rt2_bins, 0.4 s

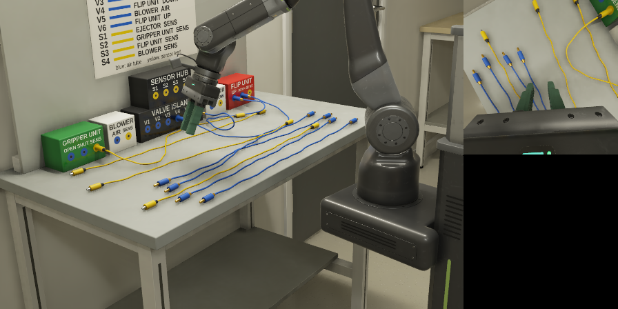R 453 290 113, 12 38 -92, 96 -29 1, 25. Base. Camera -733 1213 589, 70 -63 -35, -68 -73 -4

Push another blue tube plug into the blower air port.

0 88 171 126 129 129 183 196 128 128 128
